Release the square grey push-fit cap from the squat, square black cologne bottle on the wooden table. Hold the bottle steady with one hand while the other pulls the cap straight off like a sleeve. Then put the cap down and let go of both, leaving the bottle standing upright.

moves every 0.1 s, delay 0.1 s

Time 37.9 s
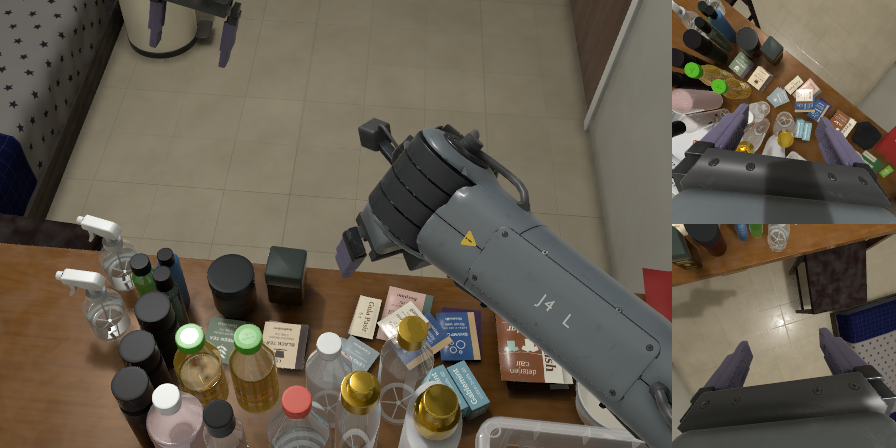C553 R450684469476596483404479518094e550636471 L517672370483595528593506537094e565603285

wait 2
Re497499505
Re495499509
Re494499509
R502502498498500500472 L498501503501499500479
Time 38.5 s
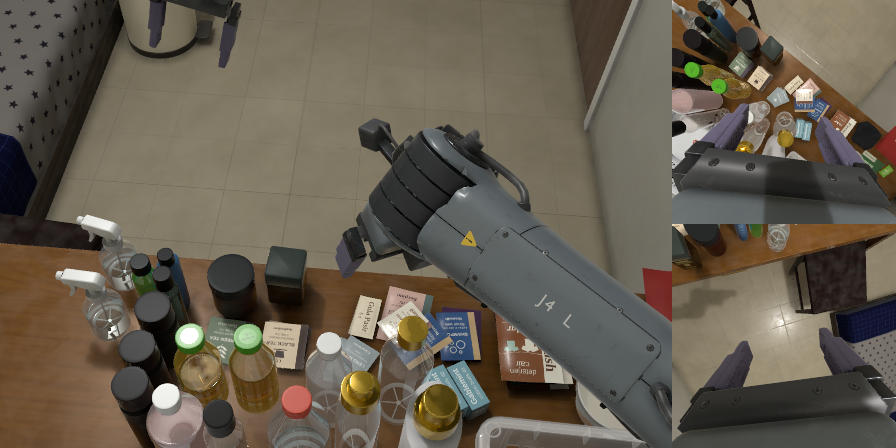C553 R450684469476596483404479518094e549636473 L517672370483595528593506537094e565603285

R507505493495502501500 L493505509503497502500
R513510487491503502500e514504491 L487510518506494504500
R519515481487504503500e520505488 L481514528509490505500
R522517479485505504500 L475516535511488506500
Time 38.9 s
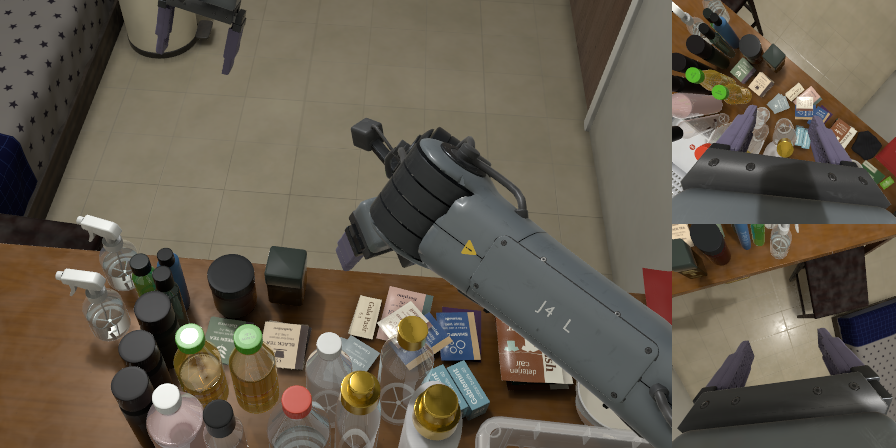C553 R453686466474594476405479522083e552637471 L514674375479593531591506541073e568607288

R523519477484506504500e527505484 L473517536511487507500
R523518477484506504500e526505491 L473518534511487507500
R522517478484506504500e526505496 L473518535512487508500
R522517477484505504500e526504499 L473517535512486508500
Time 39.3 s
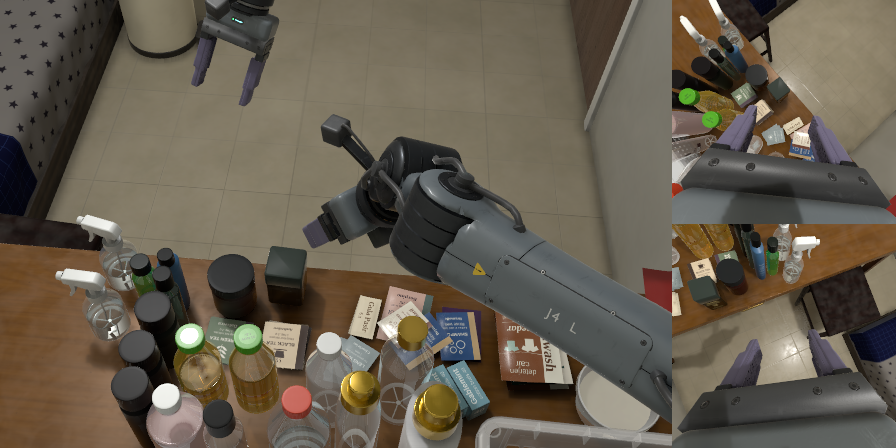C553 R461693457467585460408480533066e563639465 L504681388467586540582506556073e577620300

R523518477484505504500e526503501 L473517535512486507500e502521530
R523517479484506504500e526502501 L475515532511488507500e486515520
R522516478484506504500e523500497 L479511524508491506500e484510513
R523516477484505505500e519499495 L487507515505494504500e489507510
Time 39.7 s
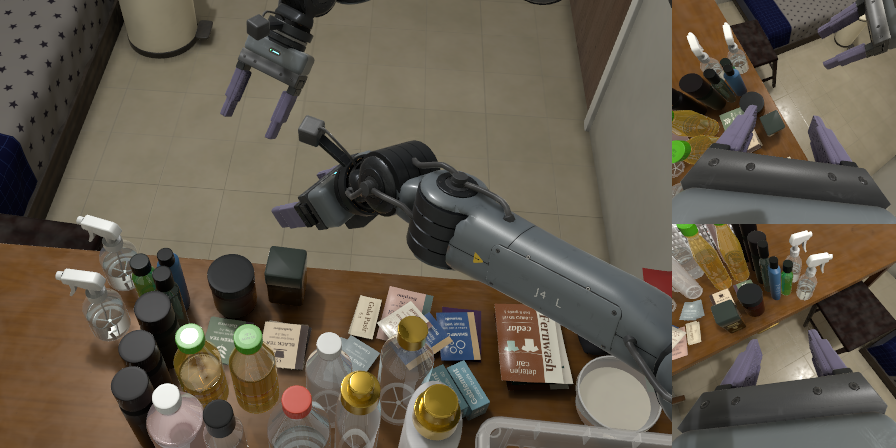C553 R472701447457569443413485547066e575640465 L491689405448572546568501574073e578629313

R523517478484505505500e517500501 L494503507503497502500e495503505
R523517479484505504500e514500502 L499501502501499501500e499501500
R523516479484506504500 L500500500
R520514480485506504500
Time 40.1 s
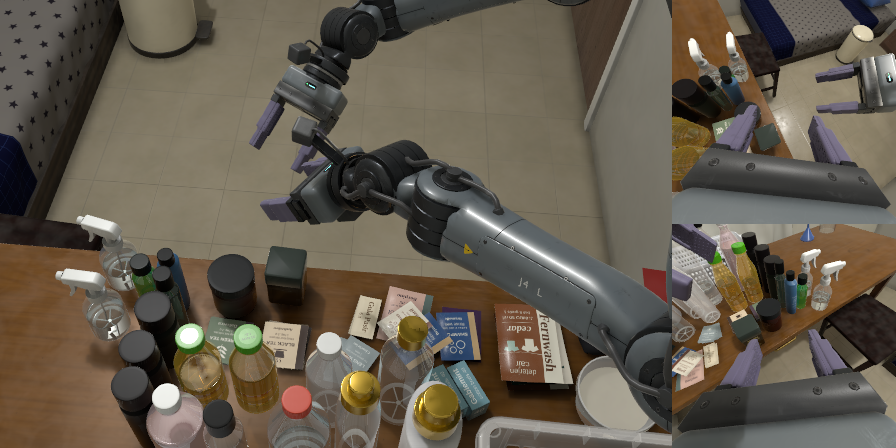C553 R481708438449553433417491556066e582640465 L488691409443568546563500577073e575631316

R517512484488504503500
R511508491492502502500
R505504496496501501500
hold
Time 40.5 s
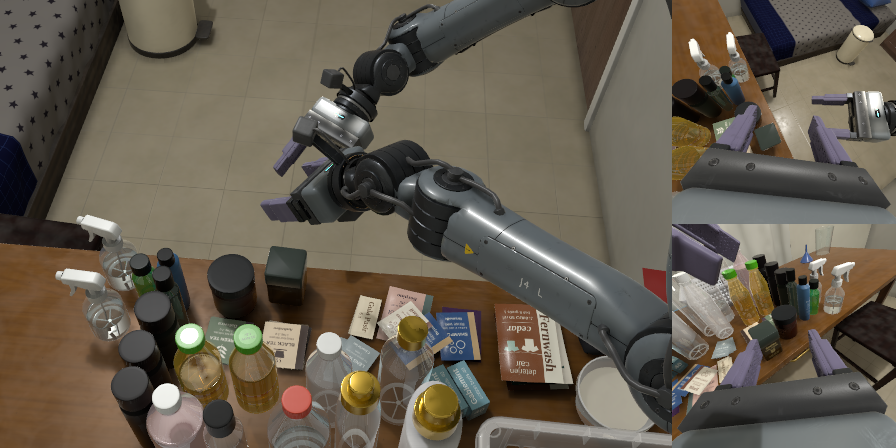C553 R490714430441535427422499563066e583640464 L488691409443568546563500577073e575631316

hold
hold
hold
Re503501507
Re506501512
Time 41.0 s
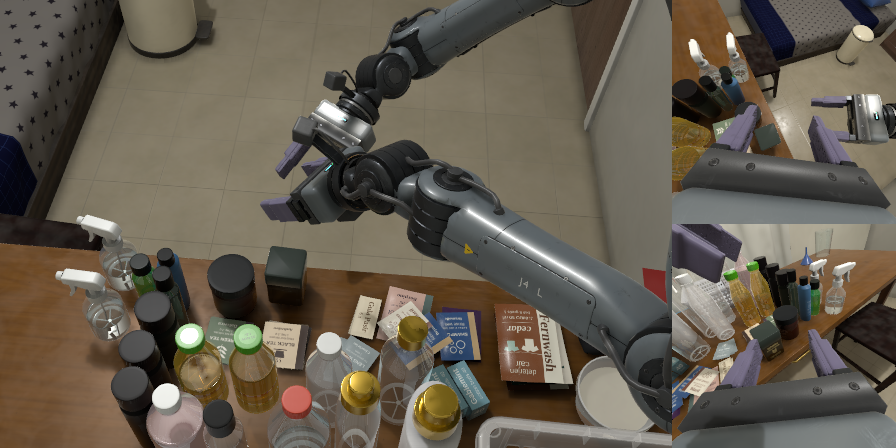C553 R490714430441534427422500563066e583640465 L488691409443568546563500577073e575631316

hold
hold
hold
hold
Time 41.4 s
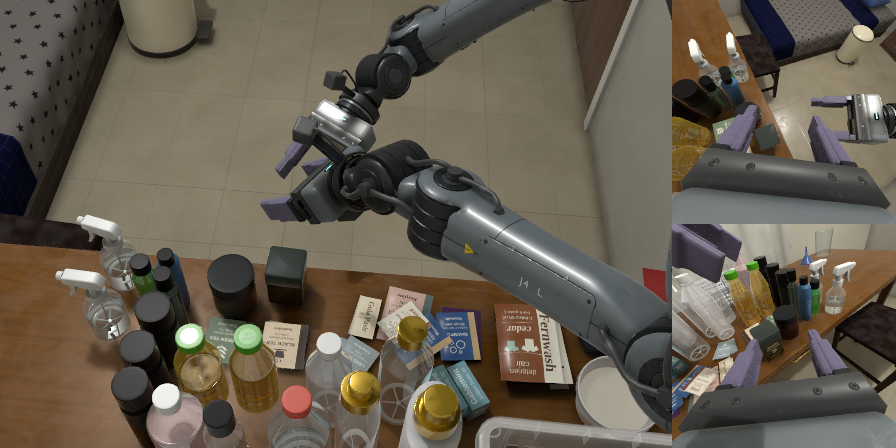C553 R490714430441534427422500563066e584640468 L488691409443568546563500577073e575631316

hold
B500498503
B500492514
B501484528
B502476542
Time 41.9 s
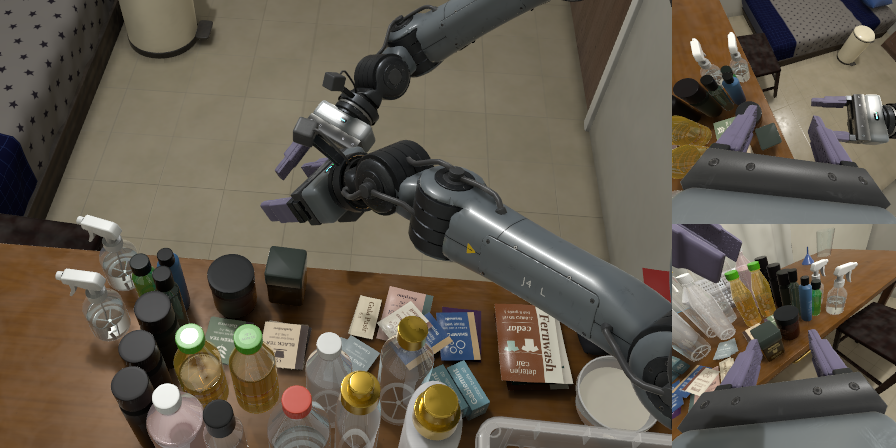C553 R490714429442534426421500562066e584640469 L488691408442568545562500579073e577631317

B503470554
B504465563
B505462568
B505460571
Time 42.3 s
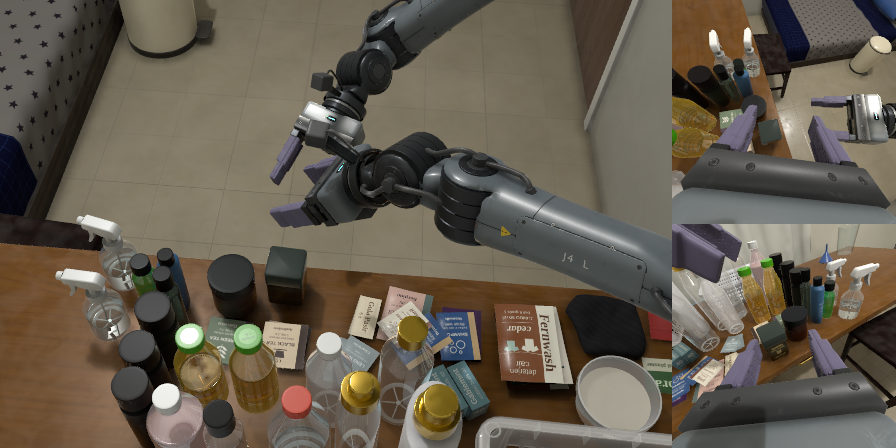C553 R489714427454534418413500549066e575640481 L490691406436568536549500587073e592631330

B505461570
B504463566
B504467560
B503473550
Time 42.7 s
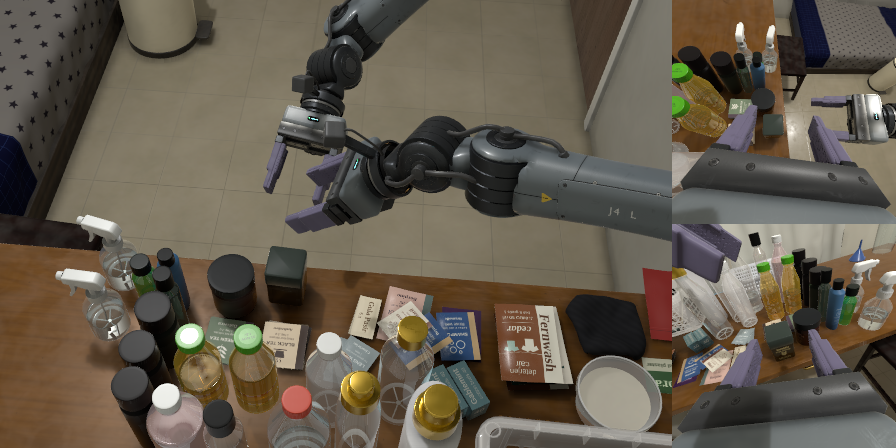C553 R488714425470534411405500531066e560640495 L493691405430568523532500595073e609631351

B502479538
B501487524
hold
hold
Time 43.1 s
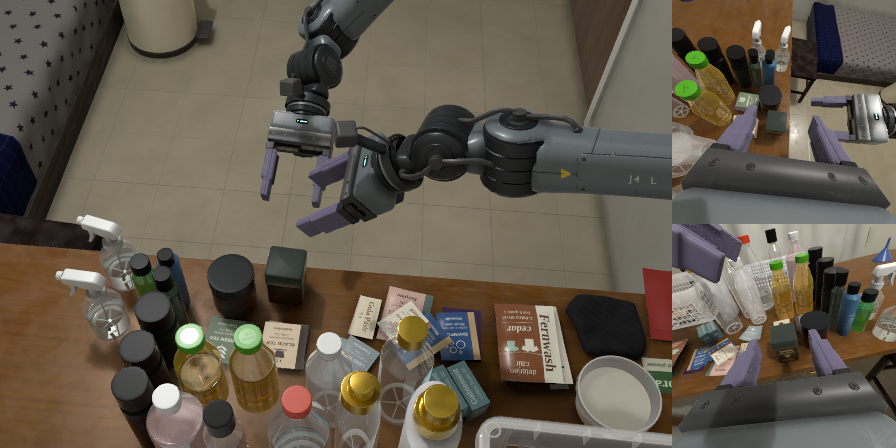C553 R487714423483534407402500518066e551640501 L495691403428568513518500598073e617631364

hold
hold
hold
hold
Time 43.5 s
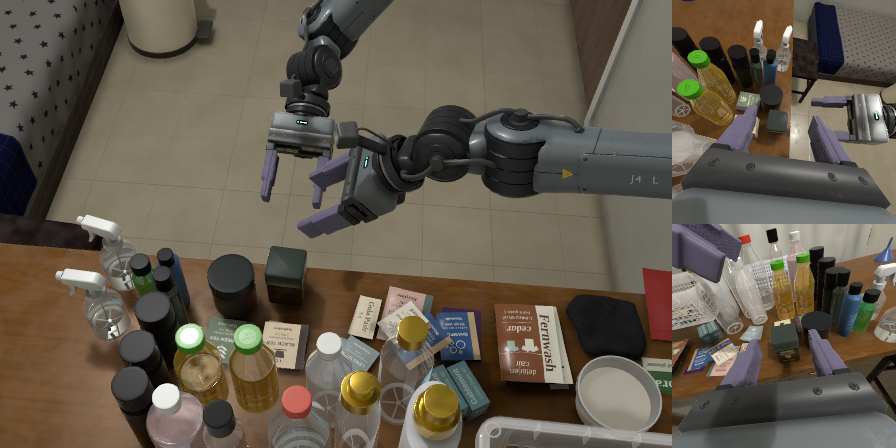C553 R487714422484534407401500517066e551640501 L495691403428568512517500599073e617631364

hold
R500502500 L500502500
R500508500e500508500 L500508500e500508500
R500516500e501517500 L500516500e500517500
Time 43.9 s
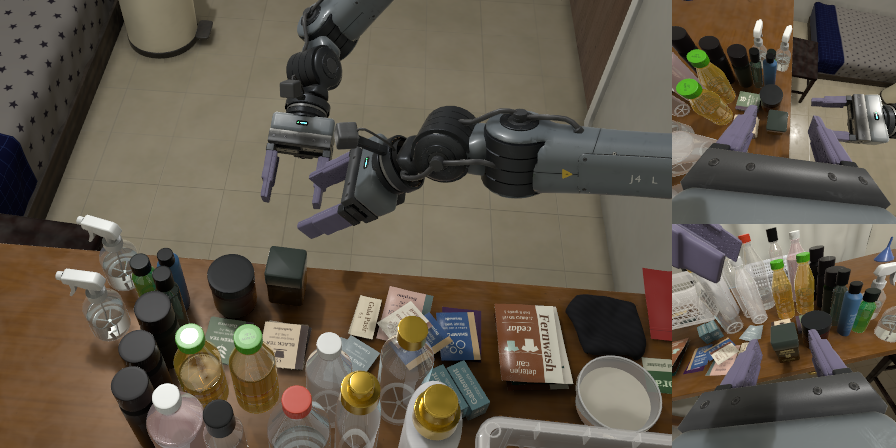C553 R487715422484534407401500517066e550641501 L495692403428568512517500599073e617631364

R500523500e499522500 L500522500e500522500
R500526500e496522500 L500526500e499522501
R499524500e497521500 L500524500e499521501
R500521501e500520500 L500521500e500520500
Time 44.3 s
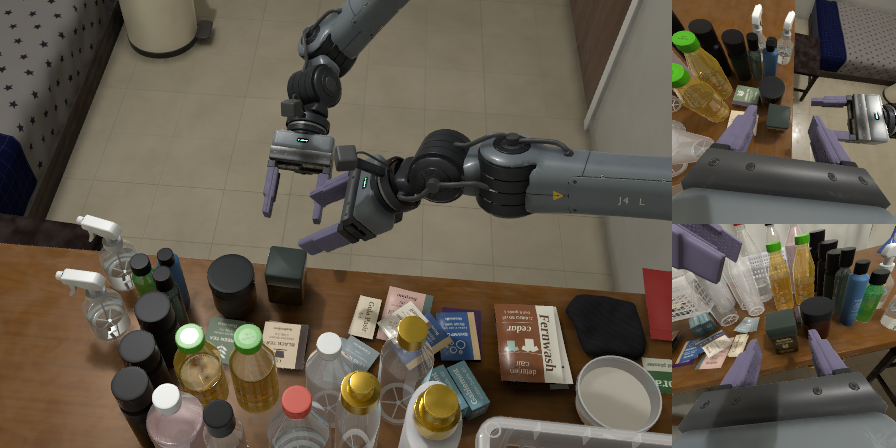C553 R487724422484534407401500517066e549649501 L495701403428568512517500599073e617639365

R500520500e500520500 L500520500e500520500
R500518500e502520500 L500518500e500520500
R500512500e506519500 L500512500e501518499
hold
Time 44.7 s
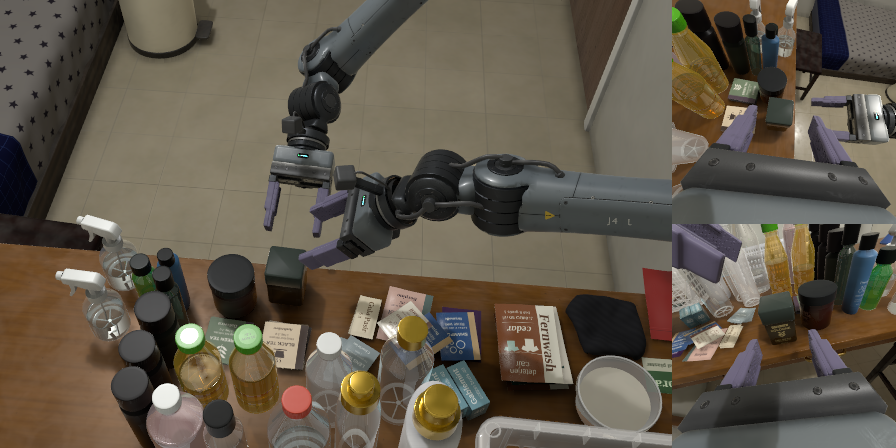C553 R487734422484534407401500517066e549658501 L495711403428568512517500599073e617648365

hold
hold
R499501500
hold
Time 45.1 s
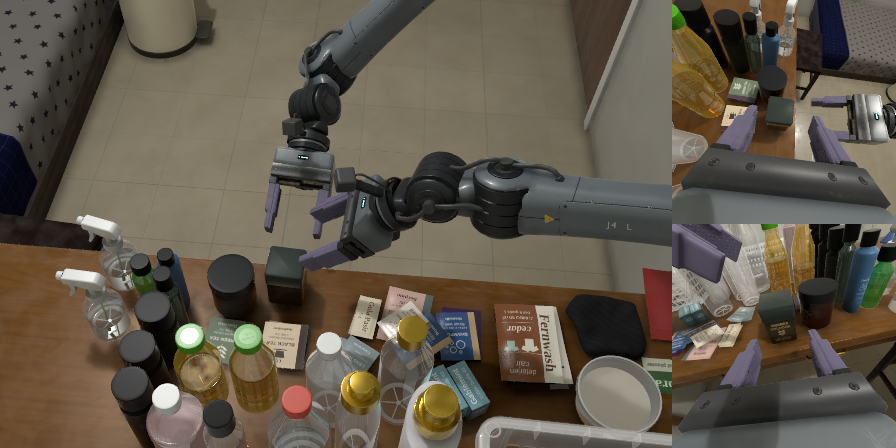C553 R487734422484534407401500517066e551660501 L495711403428568512517500599073e617651364

R500501498 L499503500
R500504491 L495510500e490502496
R499507482500499500500 L491516501500499500500e484503494
R497510473 L488520499
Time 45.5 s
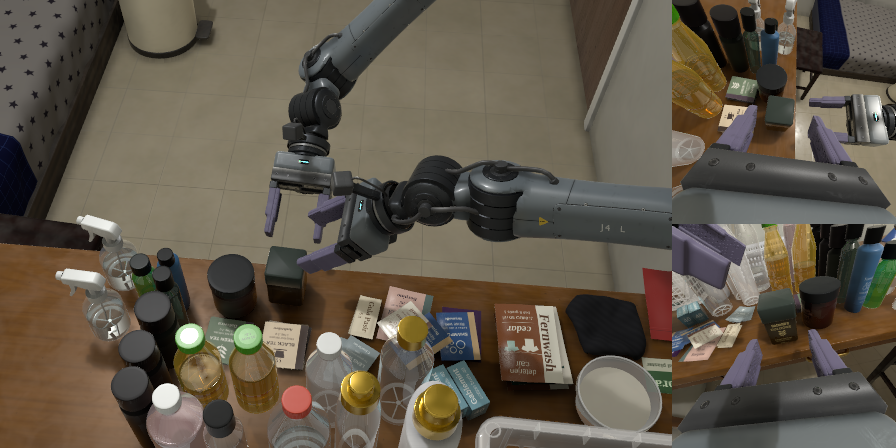C553 R488735420484534407401500517066e550660501 L494714403428568512517500599073e615651364

R496511469500499500500 L487522500500499500500
R497512470 L487523502e481506503
R496511474 L487521502e478504499
R496508480 L488517501e482504502
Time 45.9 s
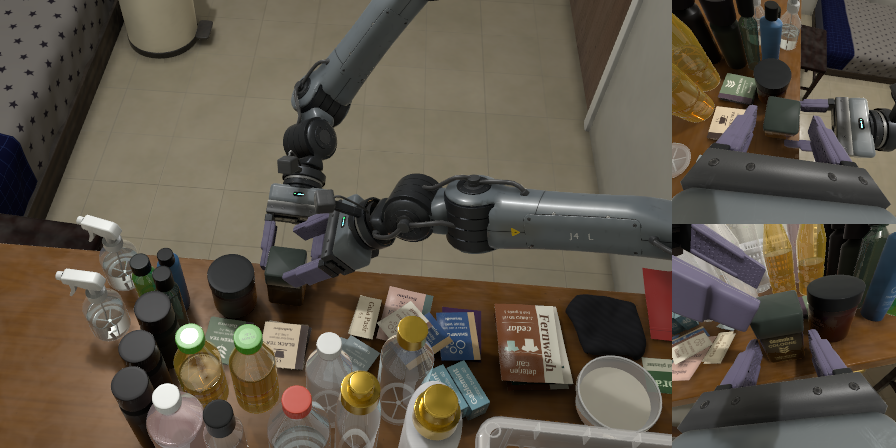C553 R486740407485534407401500515066e540660494 L488724404428568511516500599073e607653365

R497505486 L491513501
R500503494 L496508502
R501501498 L499503501
hold
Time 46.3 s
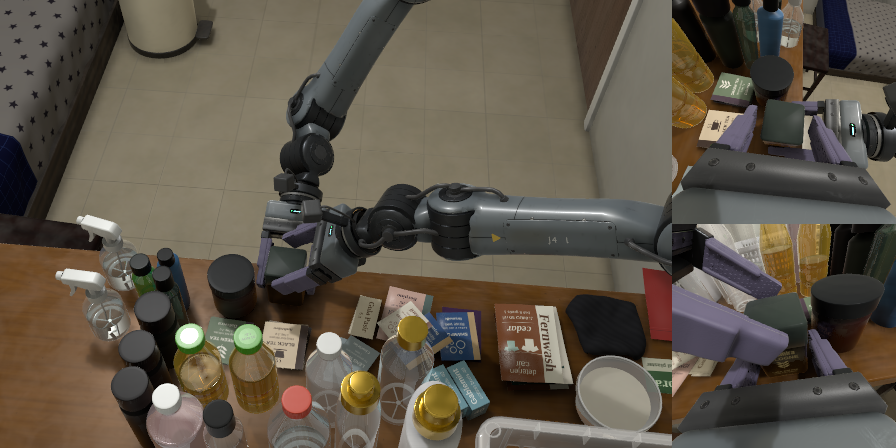C553 R485742401485534407401500516066e532659490 L485728404428568511516500599073e601655366

hold
R500500500500500500473 L500499500500500500466
L500500500
hold
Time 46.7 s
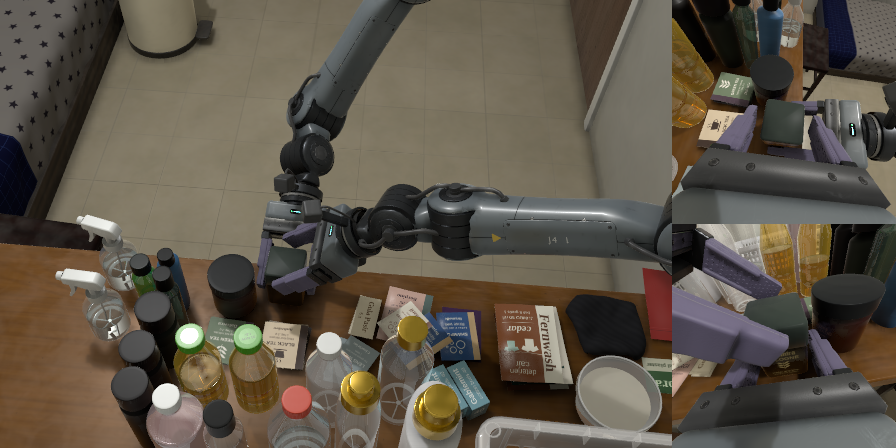C553 R485742401485534407401500516066e532659490 L485728404428568511516500599073e601655366

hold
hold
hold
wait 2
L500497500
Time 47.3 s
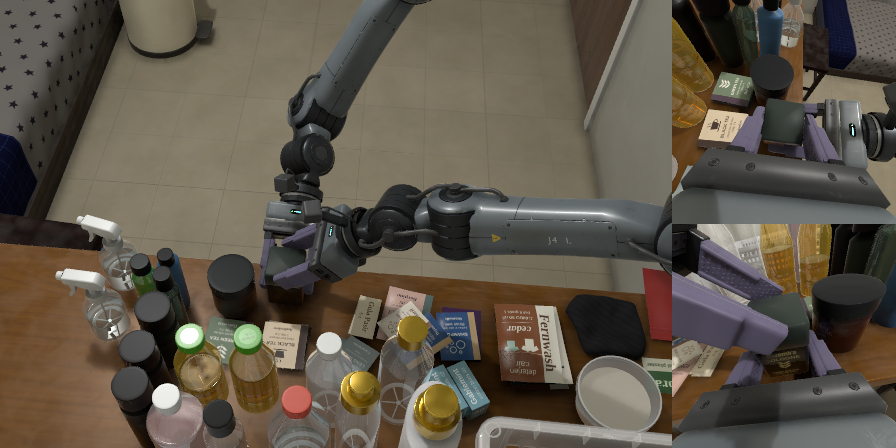C553 R485742401485534407401500516058e533659490 L485728404428568511516500599054e601655366

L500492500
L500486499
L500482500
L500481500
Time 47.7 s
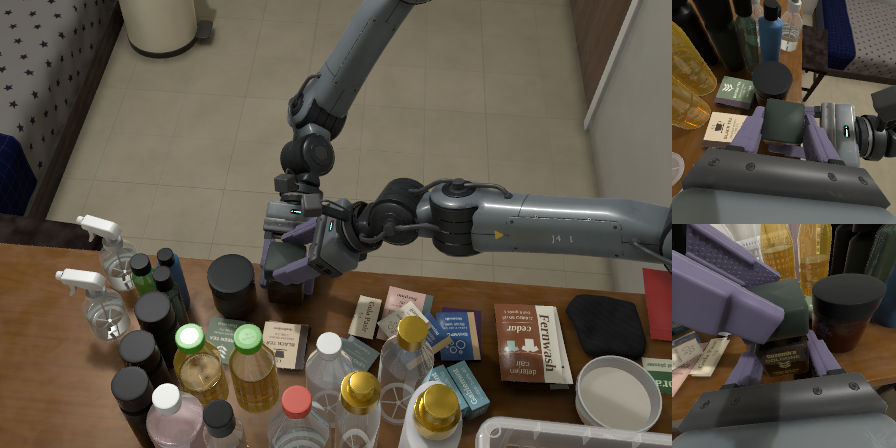C553 R485742401485534407401500515058e533659490 L485725404428568511516500599054e602654364

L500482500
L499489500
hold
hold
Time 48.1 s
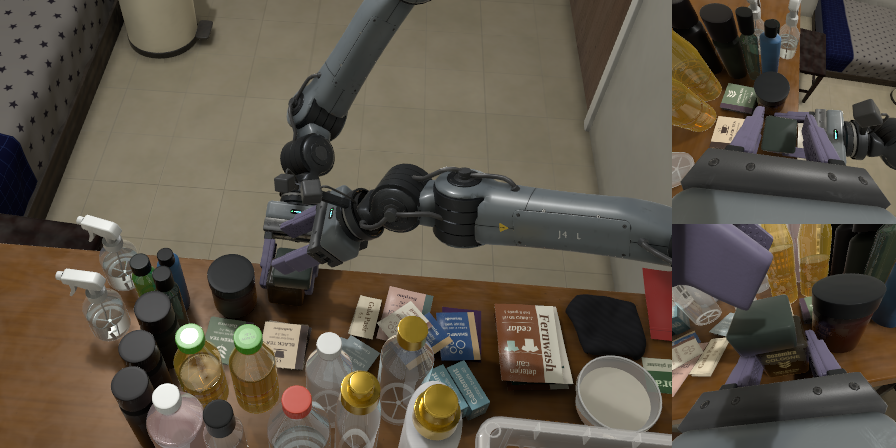C553 R485742401485534407401500515058e533659490 L485718404428568511516500599054e604653362

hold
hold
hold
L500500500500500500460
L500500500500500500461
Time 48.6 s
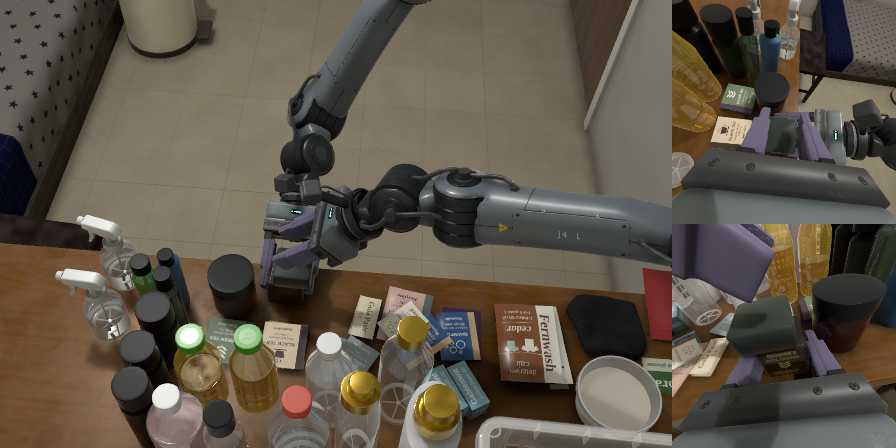C553 R485742401485534407401500516058e533659490 L485718404428568511516500599039e603653362

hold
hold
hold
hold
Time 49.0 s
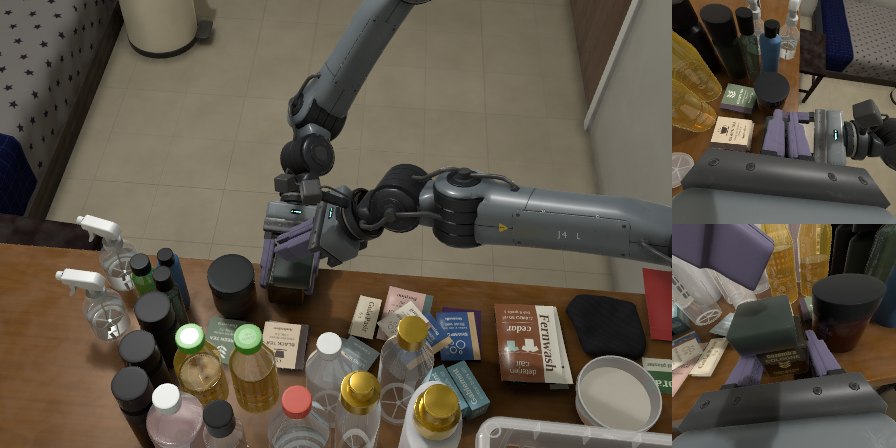C553 R485742401485534407401500516058e533659490 L485718404428568511516500599000e603653362

L500500500500500500540
L500500500500500500540
L500500500500500500540
L500500500500500500540
L500500500500500500540
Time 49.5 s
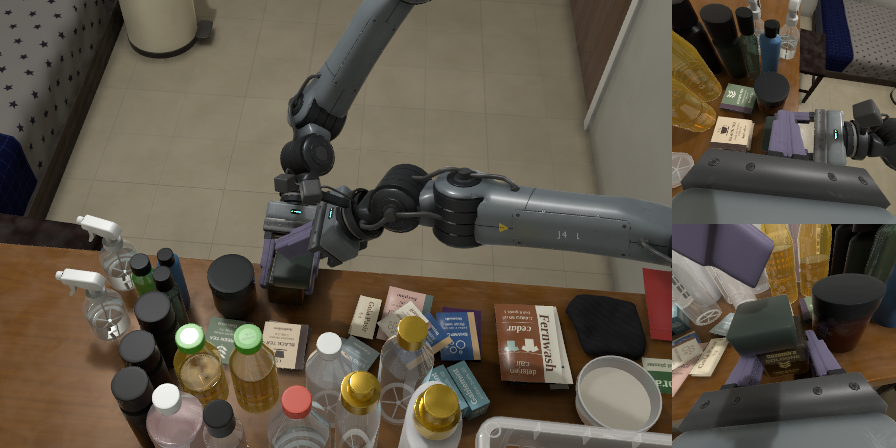C553 R485742401485534407401500516058e533659490 L485718404428568511516500599006e603653362

L500500500500500500540
L500500500500500500540
L500500500500500500531
hold
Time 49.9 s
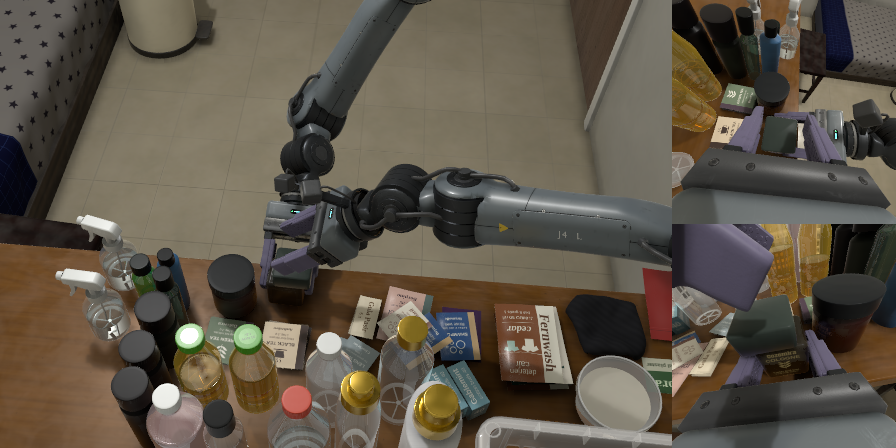C553 R485742401485534407401500516058e533659490 L485718404428568511516500599064e603653362

hold
hold
L502503500500499500500
L505509500
L506515501500499500500
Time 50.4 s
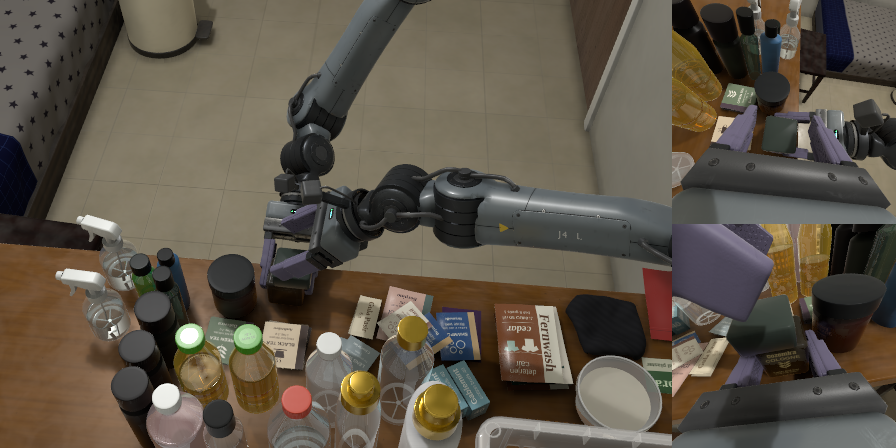C553 R485742401485534407401500516058e533659490 L485718404428568511515500599073e604653362

L506518500
L504517500500499500500
L502515499
L501511500
